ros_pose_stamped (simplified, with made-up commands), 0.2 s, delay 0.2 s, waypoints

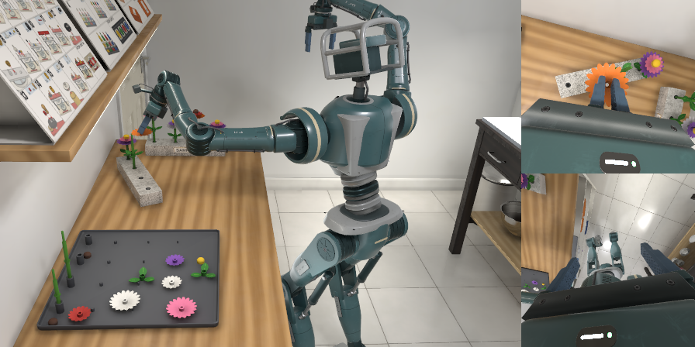R 395 -132 485, 0 0 -100, 0 -100 0, 110. L 517 570 229, 25 43 -87, 86 -51 0, 12. Base. Camera -1088 1168 899, 73 -51 -45, -56 -83 4
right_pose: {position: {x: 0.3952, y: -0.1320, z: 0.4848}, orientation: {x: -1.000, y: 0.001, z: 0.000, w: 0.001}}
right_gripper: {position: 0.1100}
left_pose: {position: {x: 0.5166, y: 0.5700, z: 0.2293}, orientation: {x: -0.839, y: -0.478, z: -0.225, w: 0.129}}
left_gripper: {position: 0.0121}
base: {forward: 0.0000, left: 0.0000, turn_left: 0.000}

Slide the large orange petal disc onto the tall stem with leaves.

right_pose: {position: {x: 0.3952, y: -0.1324, z: 0.4845}, orientation: {x: -1.000, y: 0.001, z: 0.000, w: 0.001}}
left_pose: {position: {x: 0.5616, y: 0.5822, z: 0.2293}, orientation: {x: -0.838, y: -0.480, z: -0.226, w: 0.130}}
left_gripper: {position: 0.0000}
base: {forward: -0.0001, left: 0.0000, turn_left: 0.000}
